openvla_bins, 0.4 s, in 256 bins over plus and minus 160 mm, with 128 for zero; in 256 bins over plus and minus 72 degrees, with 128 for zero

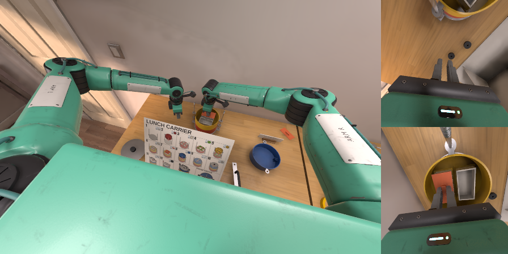R 116 -88 805, 8 47 88, -36 83 -42, 11. L -73 -70 766, 0 54 84, 13 83 -54, 13. Base. Camera 739, 0 -54 -84

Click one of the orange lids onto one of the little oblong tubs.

126 129 130 124 124 130 0 128 128 128 128 128 128 30 128 128 128
